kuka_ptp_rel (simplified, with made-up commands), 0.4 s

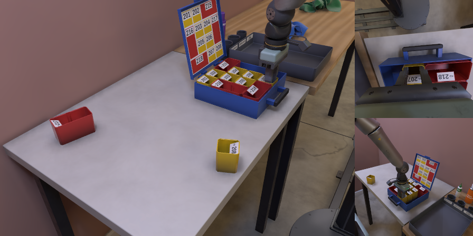R joints 62 24 -36 128 24 35 -25, 12 -386 57, 0 1 -100, 100 -1 0, 29. Torso joints 468. Camera 891 -95 540, -65 -50 -57, -59 81 -3

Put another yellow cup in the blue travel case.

PTP_REL {A1 0.12, A2 0.31, A3 0.18, A4 -0.02, A5 0.22, A6 -0.16, A7 -0.19}
GRIP(21.1)
